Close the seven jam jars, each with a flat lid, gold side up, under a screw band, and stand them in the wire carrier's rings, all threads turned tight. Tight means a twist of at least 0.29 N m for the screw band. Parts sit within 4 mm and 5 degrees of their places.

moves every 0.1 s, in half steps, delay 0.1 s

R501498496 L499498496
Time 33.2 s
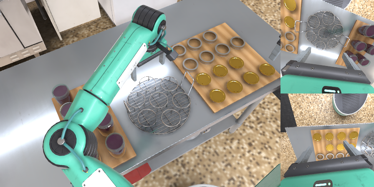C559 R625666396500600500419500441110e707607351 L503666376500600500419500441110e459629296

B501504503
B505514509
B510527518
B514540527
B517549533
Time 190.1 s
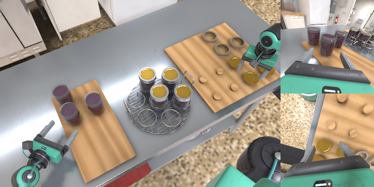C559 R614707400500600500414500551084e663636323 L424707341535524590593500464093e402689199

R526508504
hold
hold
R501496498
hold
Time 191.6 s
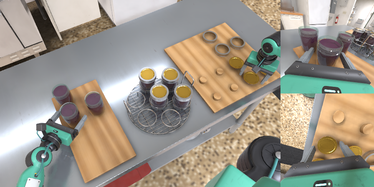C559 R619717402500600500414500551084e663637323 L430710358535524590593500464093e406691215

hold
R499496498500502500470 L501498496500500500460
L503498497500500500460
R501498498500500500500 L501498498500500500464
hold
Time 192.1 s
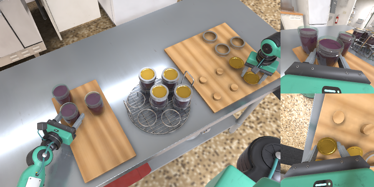C559 R619717402500600500415500552065e663636323 L430710358535524590593500464065e406691216

R501494498
R501474498500498500500
R493452496e501500496
R464444489500496500500e499502502
R431444485500492500500e492502520
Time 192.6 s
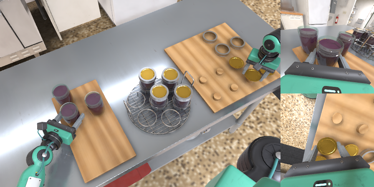C559 R617711401500600500414500551065e664636322 L430710358535524590593500464066e406691216

R413448482500490500500e486500533
R405452482500488500500e480500544
R403456481500488500500e480502546
R403456481500488500500e473504554
R402458479500488500500e470508558
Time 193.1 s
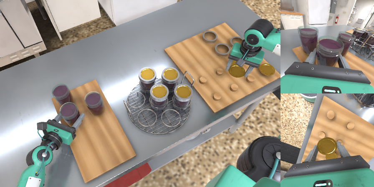C559 R593698397500600500409500542065e660636330 L430710358535524590593500464066e406691216

R400460480500486500500
R400464480500486500500
R398468479498488501500
R398472479499488502500
R399476482500488500500
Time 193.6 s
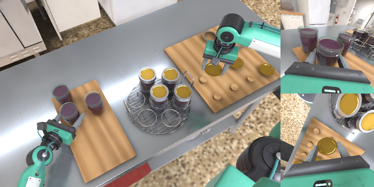C559 R565689392500600500405500531065e650637347 L430710358535524590593500464066e406691216

R398480479500488500500
R396484479500488500500
R396486479500488500500
R395492481500488500500
R395494481501488502500
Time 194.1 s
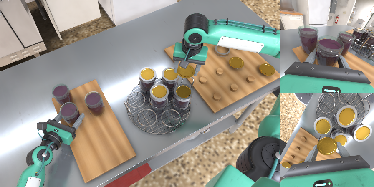C559 R537685387501600500402501520065e630638367 L430710358535524590593500464066e406691216

R394496478501486502500e403496556 Le501500502
R396498479500486500500
R395496481500488500500
R393498480500488500500
R395498481501488502500
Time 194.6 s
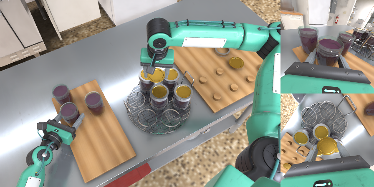C559 R508685382501600499400501508065e604638381 L430710358535524590593500464066e406691216

R396498479501488502500
R396498479500488500500e389498521
R394500478500488500500e388492510
R393500480501488502500
R393500480501488502500
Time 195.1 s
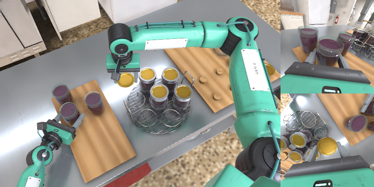C559 R479685377501600499400501497065e575638387 L430710358535524590593500464066e406691216

R396502479502488501500
R396502479502488501500
R395502481499486502500
R395502481499488502500
R395504481501488502500e393498467
